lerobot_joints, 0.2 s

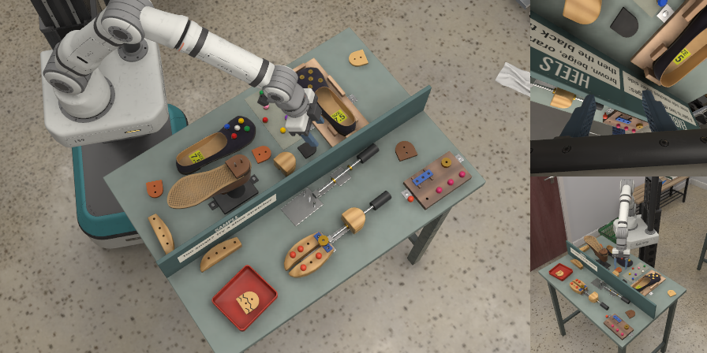R joints -63 32 85 1 39 -3, 363 610 168, 17 37 -91, -91 41 0, 57. Torso joints 439. Camera 1130 405 1766, -39 3 -92, 17 98 -4
{"j1.pos": -63.3, "j2.pos": 32.0, "j3.pos": 85.3, "j4.pos": 1.2, "j5.pos": 38.6, "j6.pos": -3.0, "grip.pos": 52, "t1.pos": 438.6}

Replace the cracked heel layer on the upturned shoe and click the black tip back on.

{"j1.pos": -68.2, "j2.pos": 33.5, "j3.pos": 82.9, "j4.pos": 0.9, "j5.pos": 39.5, "j6.pos": -2.4, "grip.pos": 52, "t1.pos": 438.6}
